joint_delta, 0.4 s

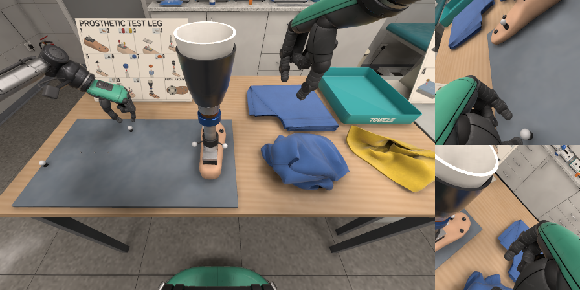R joints 123 61 -83 130 -93 83 -125, 418 -129 1106, -1 0 -100, 97 26 -1, 24, tips 15 20 124, 15 74 125, 6 44 74, -10 40 66, -22 39 59. L joints 83 49 -77 55 118 -78 -80, 591 310 867, 0 -1 -100, -17 99 -1, 14, tips 15 -26 124, 15 -67 126, 6 -43 74, -10 -40 66, -21 -39 60. Torso joints 223. Base. Head 0 42. Camera 147 0 1268, 64 0 -77, 0 -100 0

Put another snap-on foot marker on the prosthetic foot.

R500500500500500500500501t500500500i499500501m500500499r500500499l500500500 L501498500493496497497499t500500500i500500500m500500500r500500500l500500500 B500500500
